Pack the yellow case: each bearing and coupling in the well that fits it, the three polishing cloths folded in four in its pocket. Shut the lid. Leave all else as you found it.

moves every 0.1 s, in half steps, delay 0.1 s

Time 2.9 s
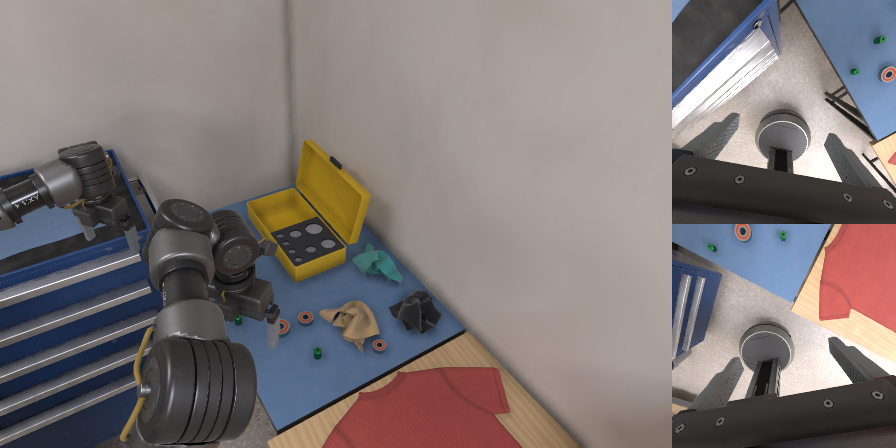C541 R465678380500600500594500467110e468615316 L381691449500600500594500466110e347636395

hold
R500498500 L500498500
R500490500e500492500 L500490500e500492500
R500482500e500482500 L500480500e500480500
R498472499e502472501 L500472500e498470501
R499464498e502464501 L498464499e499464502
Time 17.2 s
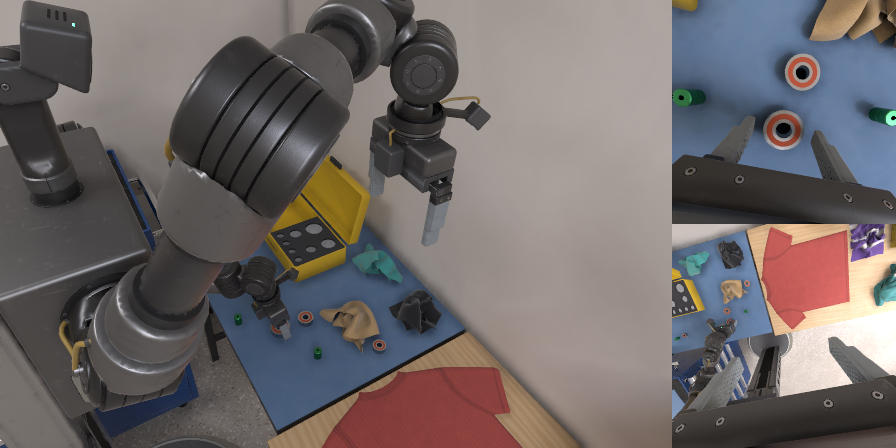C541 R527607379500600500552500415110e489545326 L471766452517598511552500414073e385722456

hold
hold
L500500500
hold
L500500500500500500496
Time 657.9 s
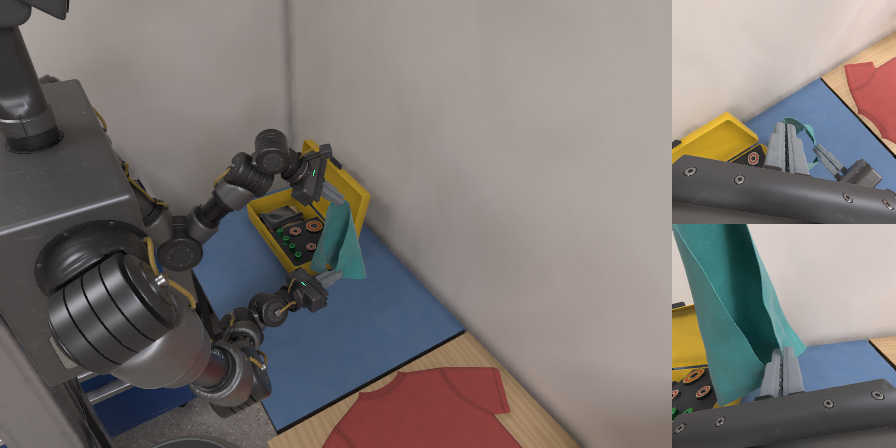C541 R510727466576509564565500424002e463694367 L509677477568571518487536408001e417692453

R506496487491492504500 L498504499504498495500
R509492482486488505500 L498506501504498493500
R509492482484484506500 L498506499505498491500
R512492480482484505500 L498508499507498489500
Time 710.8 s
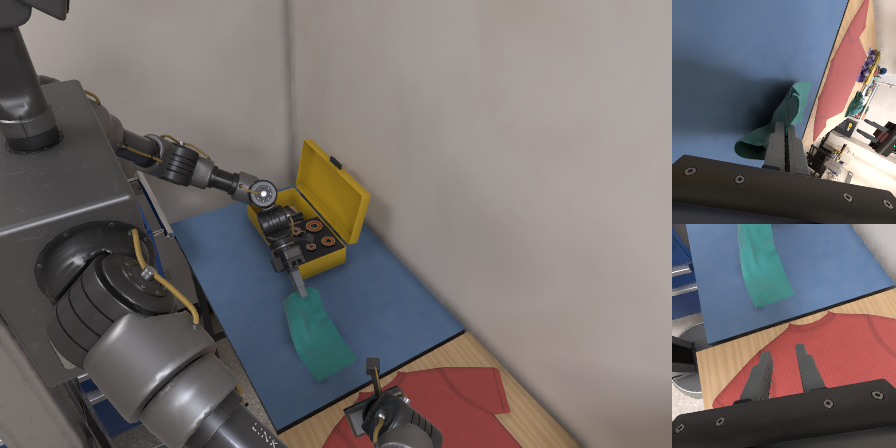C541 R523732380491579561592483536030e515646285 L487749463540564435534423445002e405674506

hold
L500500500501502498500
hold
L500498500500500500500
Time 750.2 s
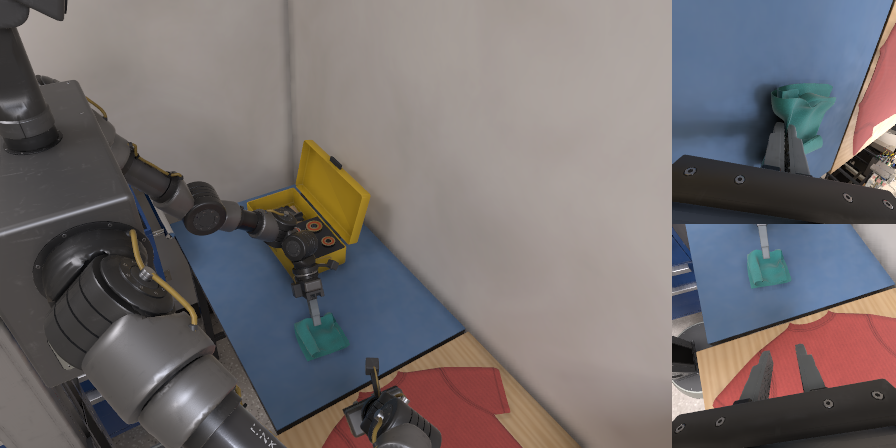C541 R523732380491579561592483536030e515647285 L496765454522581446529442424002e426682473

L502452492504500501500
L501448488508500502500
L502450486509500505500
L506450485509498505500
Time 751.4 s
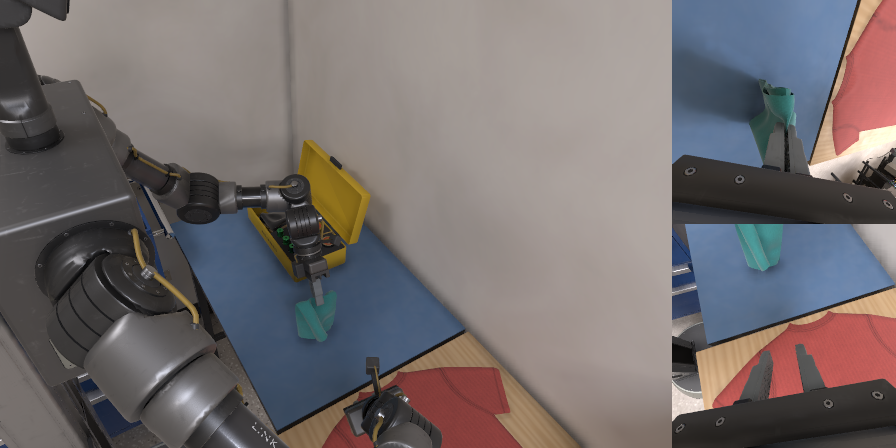C541 R523732380491579561592483536030e515647285 L497739450520590462540457419002e424680481

hold
hold
hold
hold
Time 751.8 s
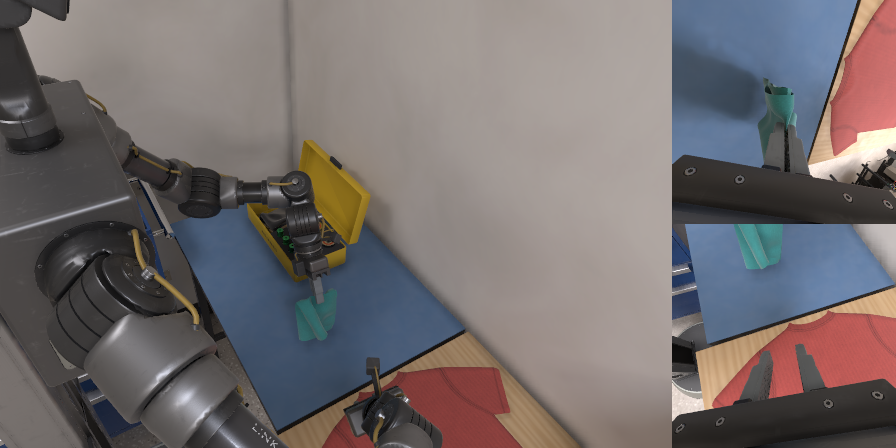C541 R523732380491579561592483536030e515646285 L497737450520591462542458420002e425679483

hold
hold
hold
hold
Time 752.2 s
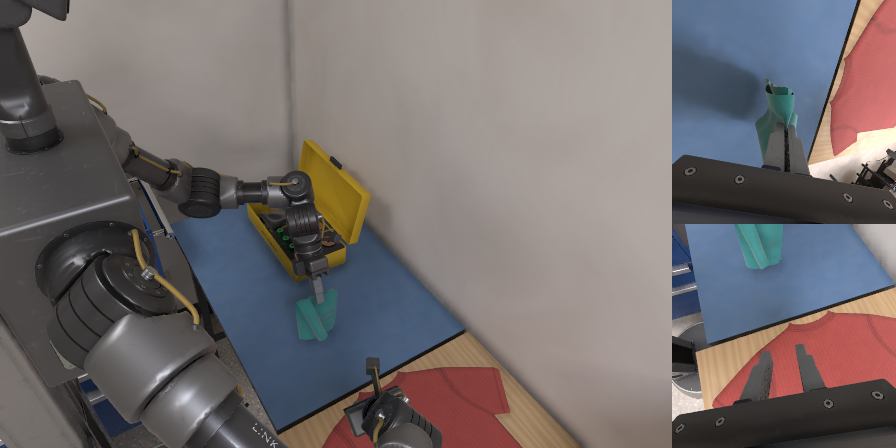C541 R523732380491579561592483536030e515646285 L497737450520591462542458420002e425679483

hold
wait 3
L496494507499492498500e484504514
L494488515495482495500e467506528
L490484522491474493500e453508535
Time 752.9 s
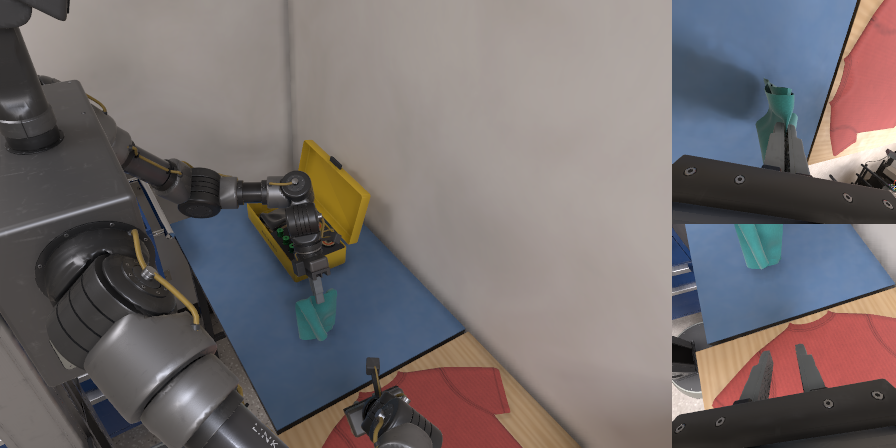C541 R523732380491579561592483536030e515647285 L497737451521590463543457421002e424679484

L489482526489472493500e447514527
L489482526492470492500e445520518
L489482526492470492500
L491482526492470492500
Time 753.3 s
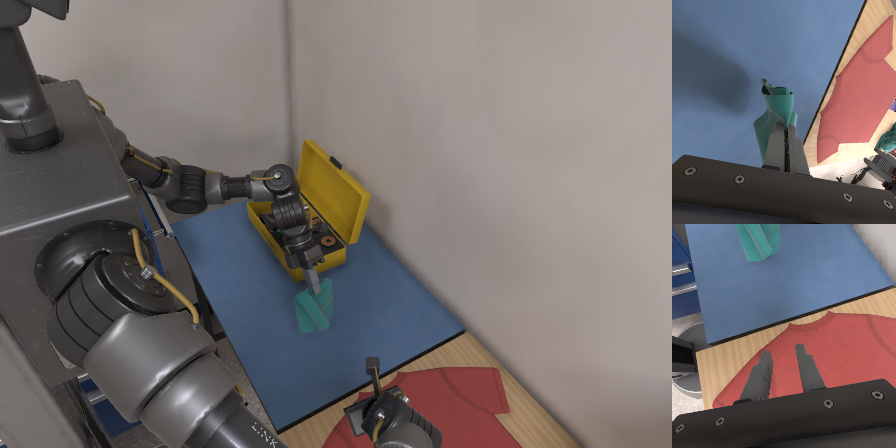C541 R523732380491579561592483536030e515647285 L495733455533587463555450433002e414682490

L491480526490468491500
L490480528490468491500
L490480528492470492500
L489480532493470494500
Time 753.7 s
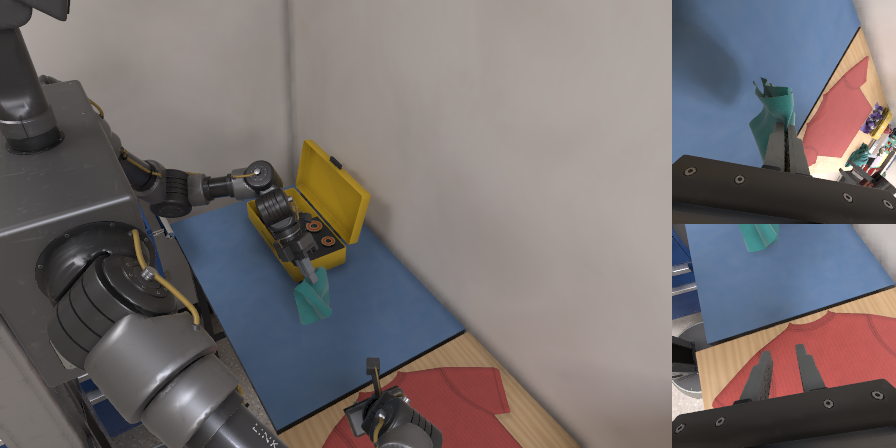C541 R523732380491579561592483536030e515646285 L493729462547582467566442451002e400687491

L488478534495468495500
L488476536498466493500
L488476536498468493500
L487476538498468493500
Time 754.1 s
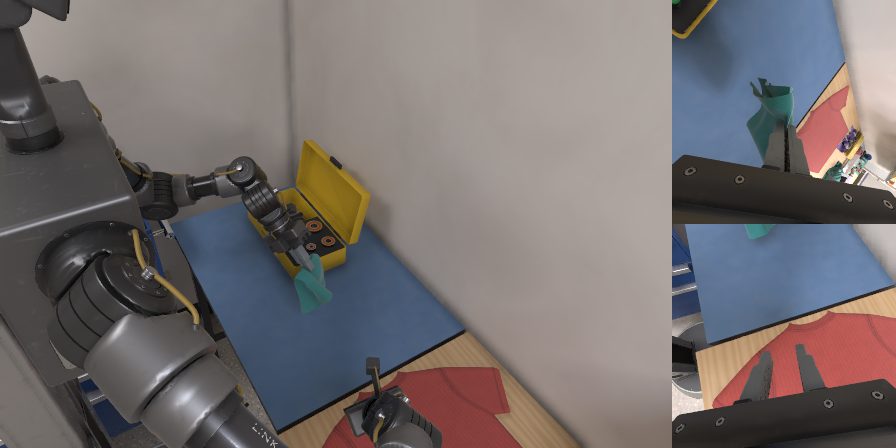C541 R523732380491579561592483536030e515646285 L491725468556579475572439467002e393688491

L489476540500468494500
L489478539500468494500
L489480540498468493500
L487482548497468495500
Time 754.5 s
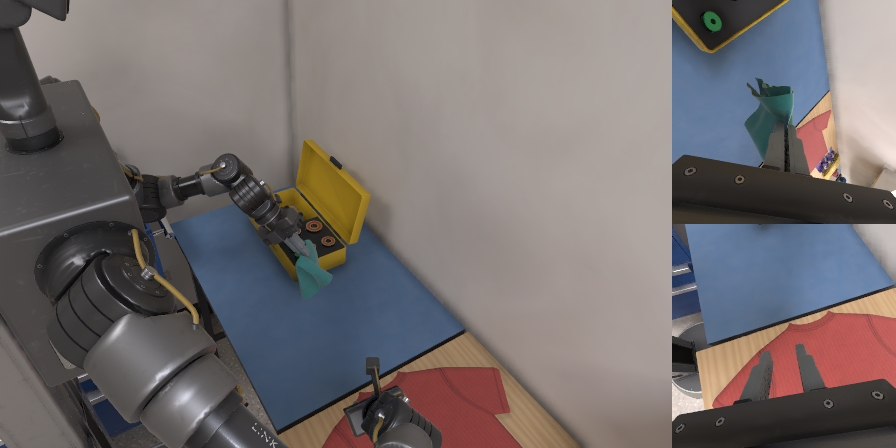C541 R523732380491579561592483536030e515646285 L488720476564576487574435483002e386690490

L484482560499470496500
L481486578501470498500
L477492589501472498500
L478496596501474498500
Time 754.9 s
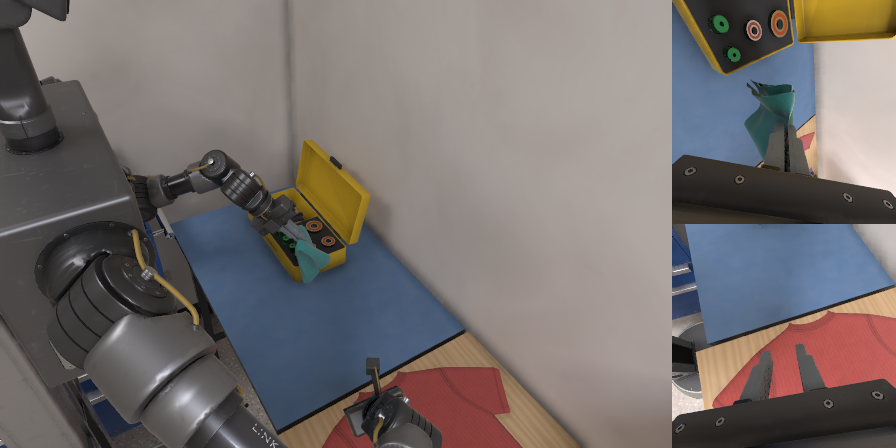C541 R523732380491579561592483536030e515646285 L485716488567574501574433500002e380690491

L475498597501474498500
L477496597501472498500
L478496596501474498500
L476500595500476500500
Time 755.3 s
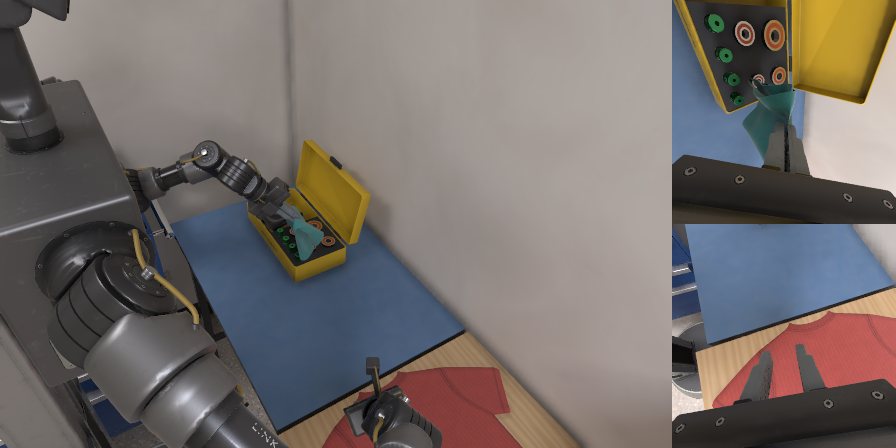C541 R523732380491579561592483536030e515646285 L480716510566573515572432516002e373688495

L476502595500476500500
L478506596499480502500
L478508596499482502500
L478510596499484502500
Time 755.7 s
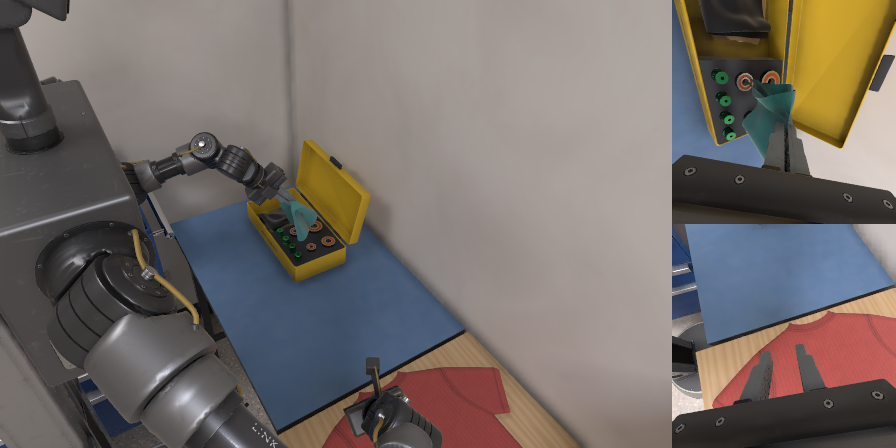C541 R523732380491579561592483536030e515646285 L475716527563574524569432526002e371686498

L478510594499484502500e496478528
L480510594499486502500
L483512593499486502500
L492520589499488502500
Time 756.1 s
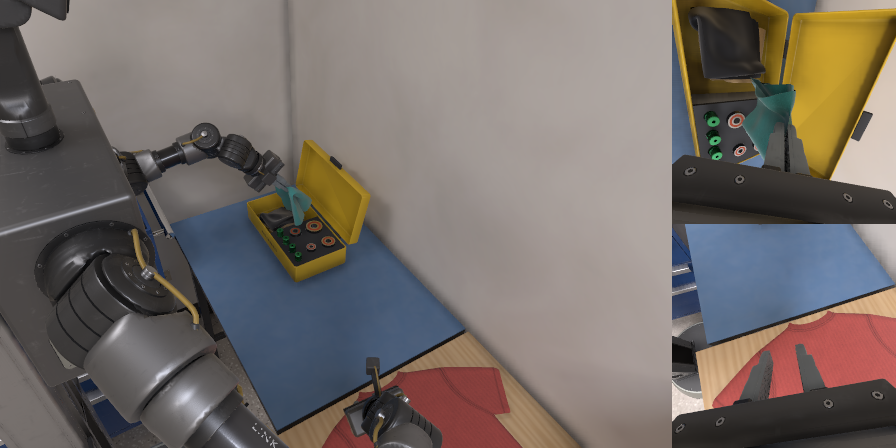C541 R523732380491579561592483536030e515646285 L471718546559575530567433533002e371681504

L506524585499490504500
L518528571
L524526556499496502500
L521524543
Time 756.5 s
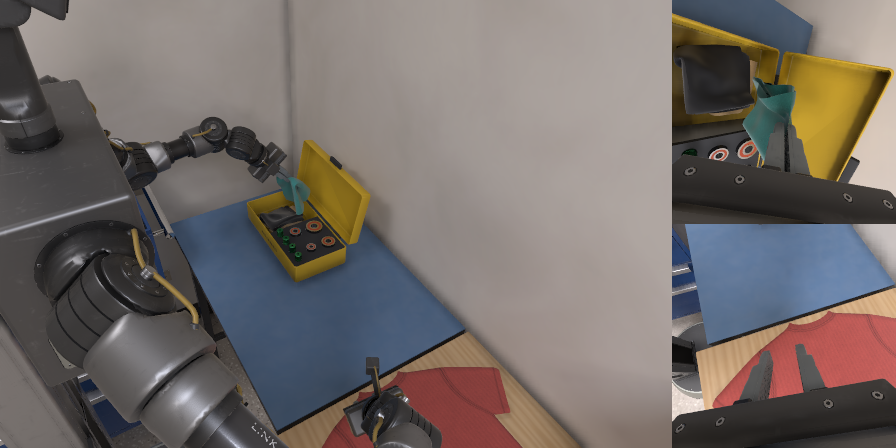C541 R523732380491579561592483536030e515646285 L471723564556576533566435538002e377678508

L517518530
L508510515
L503502505
hold
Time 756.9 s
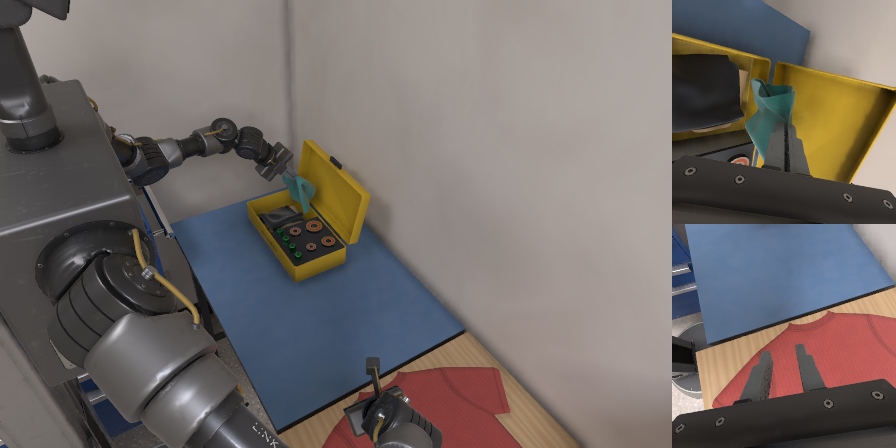C541 R523732380491579561592483536030e515646285 L475727571555576533565435539002e384675510

hold
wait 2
L498502499496500505500
L499504498493500511500
L499502498491500516500
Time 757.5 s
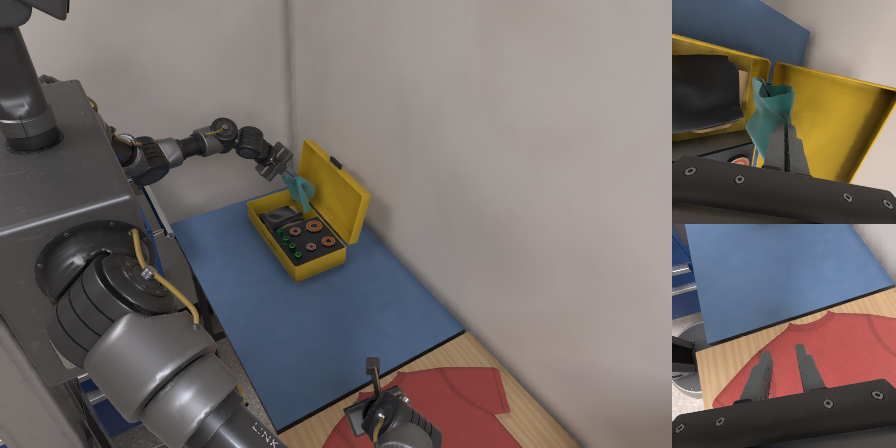C541 R523732380491579561592483536030e515646285 L474727571554578532567437540002e385674511

L499502498491500518500
L496502499488498520500
L496504499488498520500
L496506499489500518500
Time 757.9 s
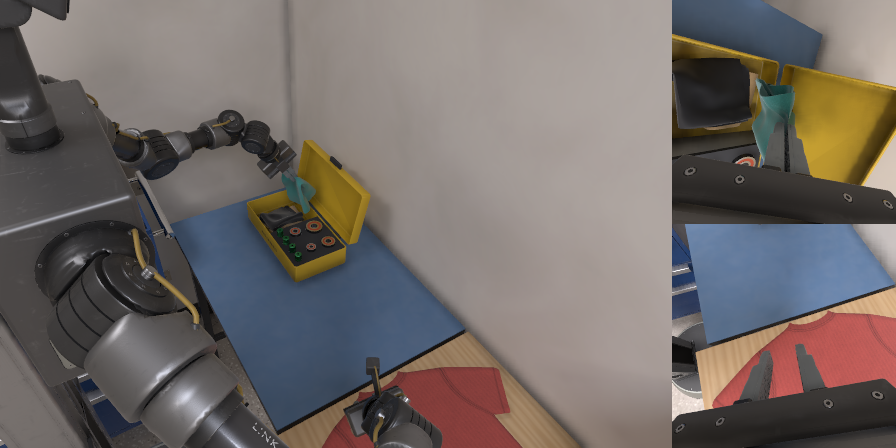C541 R523732380491579561592483536030e515646285 L474728570545585528573447544002e391671513

L499510498489500518500
L501514498490500514500
L500514500492500512500
L500514500495500511500
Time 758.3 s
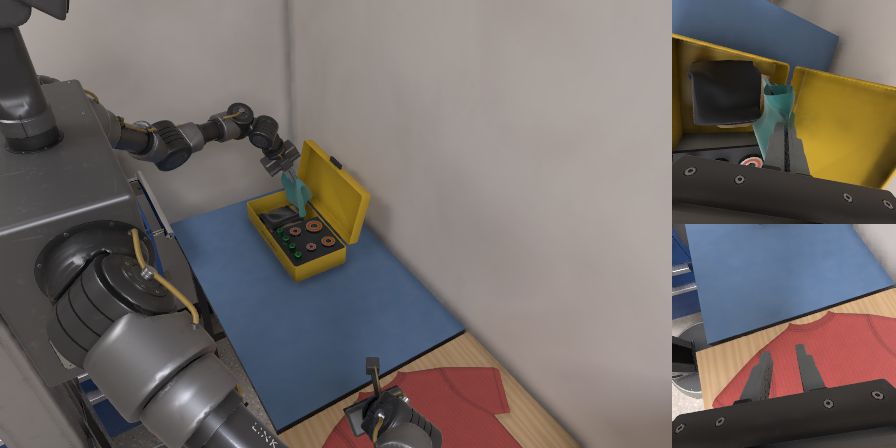C541 R523732380491579561592483536030e515646285 L474730570534592520579460547002e400665516

L500508500495500509500
hold
L500502500
hold
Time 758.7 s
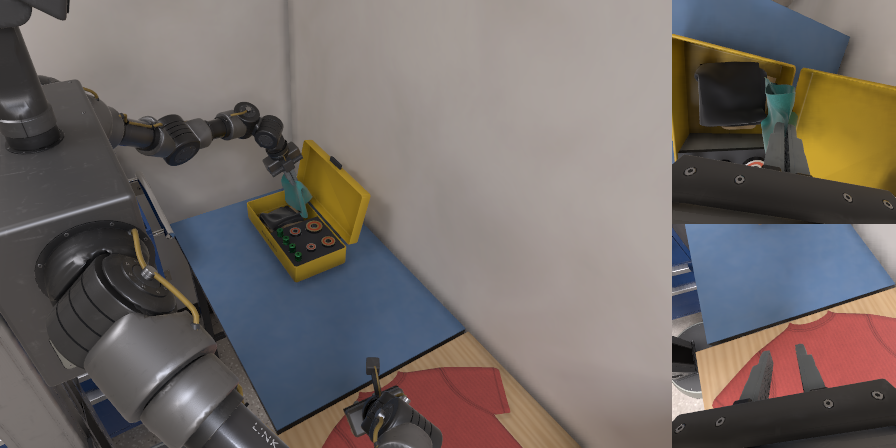C541 R523732380491579561592483536030e515646285 L474732570529594518581466548002e404663516

hold
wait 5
L496508499499500502500
L492516498499500504500
L489522493
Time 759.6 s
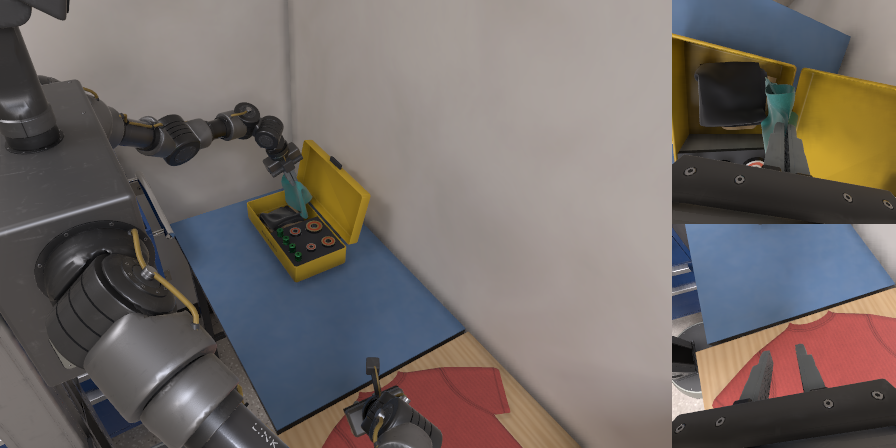C541 R523732380491579561592483536030e515646285 L473733570529594518581466548002e404663516

L486524490499500502500
L480524488498500501500
L478520488498500501500
L477520487
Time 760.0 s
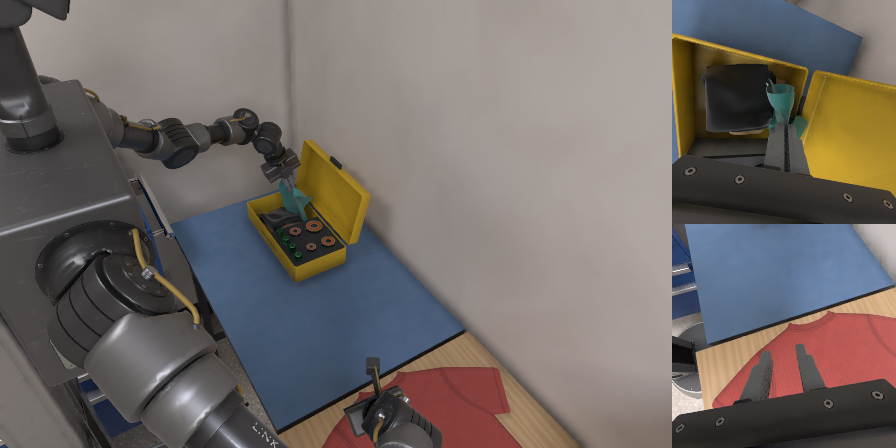C541 R523732380491579561592483536030e515646285 L471737568528595517581468549002e402665515

L477522485499500502500
L478520488499500502500
L480520488499500502500
L480520488e483506502
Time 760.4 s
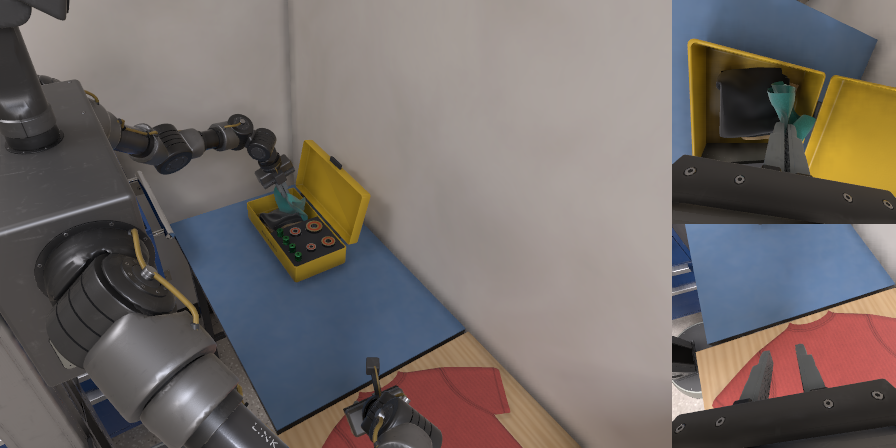C541 R523732380491579561592483536030e515646285 L466742566527595516581469549002e398668514

L480520488498500501500e484506500
L482518489
L484516489
L489512493499500502500
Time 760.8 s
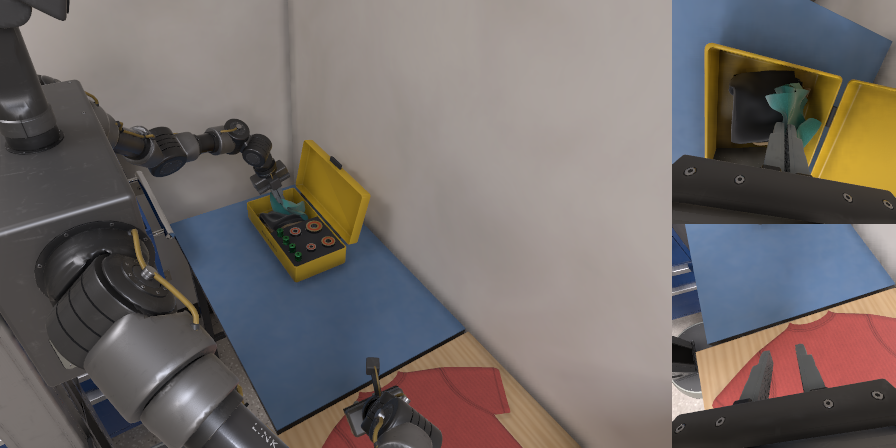C541 R523732380491579561592483536030e515647285 L463746563526595515582470549002e395670513

L491508495
hold
hold
hold
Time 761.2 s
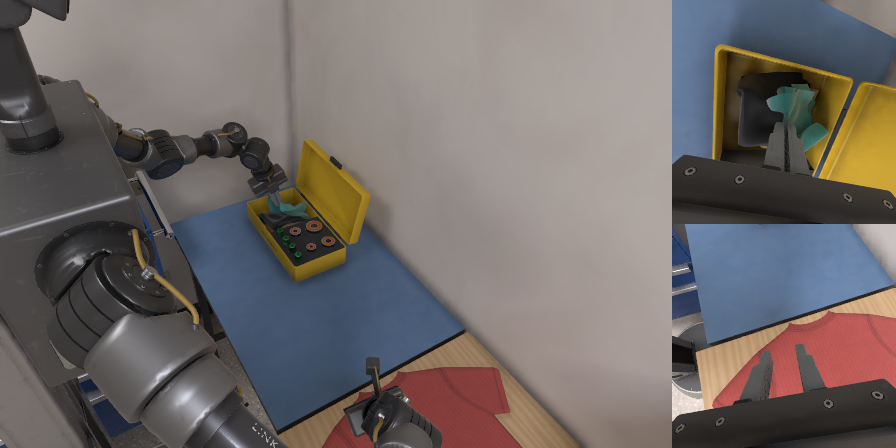C541 R523732380491579561592483536030e515646285 L461748562525596515582471549002e393671513

hold
L494504498
L489510495
L486514492
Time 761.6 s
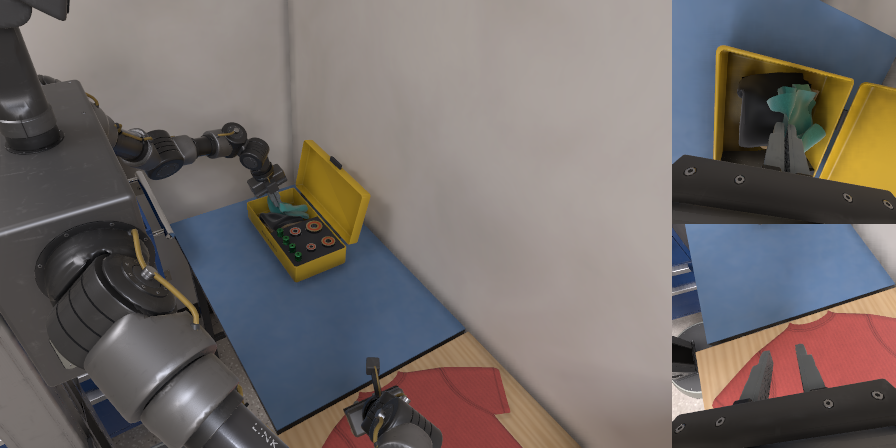C541 R523732380491579561592483536030e515646285 L460749562525596515582471549002e392672512

L486516490
L484518489
L484518489
L484516491503500497500
